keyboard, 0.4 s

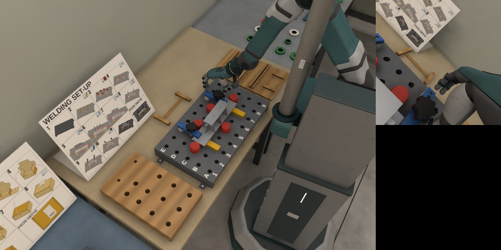R 115 1116 1019, -1 100 0, -87 -1 49, 60, tips 8 9 124, 23 84 125, 6 84 125. Base. Camera 2050, 0 80 60, 100 0 0

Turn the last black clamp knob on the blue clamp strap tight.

> a19 s21 q3 z4 thumb 5 0 1
